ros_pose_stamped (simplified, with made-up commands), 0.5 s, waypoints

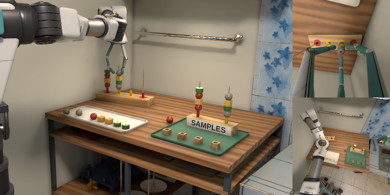R 518 -757 160, -1 0 -100, 100 1 -1, 41, tips 0 -27 200, 23 13 200, -24 13 199. Base. Camera -1031 156 501, 79 -56 -26, -57 -82 2
pose: {position: {x: 0.5179, y: -0.7569, z: 0.1604}, orientation: {x: -0.704, y: -0.710, z: 0.003, w: 0.001}}
gripper: {position: 0.0412}
thumb: {thumb_x: 0.0000, thumb_y: -0.0270, thumb_z: 0.1996}
index: {index_x: 0.0233, index_y: 0.0135, index_z: 0.1997}
middle: {middle_x: -0.0236, middle_y: 0.0132, middle_z: 0.1993}
base: {forward: 0.0000, left: 0.0000, turn_left: 0.000}

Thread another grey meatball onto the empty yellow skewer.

pose: {position: {x: 0.5263, y: -0.6859, z: 0.1840}, orientation: {x: -0.704, y: -0.710, z: 0.002, w: 0.001}}
gripper: {position: 0.0409}
thumb: {thumb_x: 0.0000, thumb_y: -0.0269, thumb_z: 0.1997}
index: {index_x: 0.0232, index_y: 0.0134, index_z: 0.1998}
middle: {middle_x: -0.0236, middle_y: 0.0131, middle_z: 0.1997}
base: {forward: 0.0000, left: -0.0001, turn_left: 0.000}
